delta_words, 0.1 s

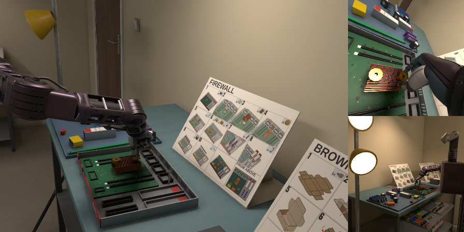R -101 494 974, 0 100 0, 12 0 99, 14, tips 13 20 104, 13 57 106, 6 37 55, -8 35 49, -19 34 45. Base. Camera 554, 1 34 94, 100 -4 0

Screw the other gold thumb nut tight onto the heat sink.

R left 1 near 2 open 9t500494500i500507500m500500503r500500501l500500501
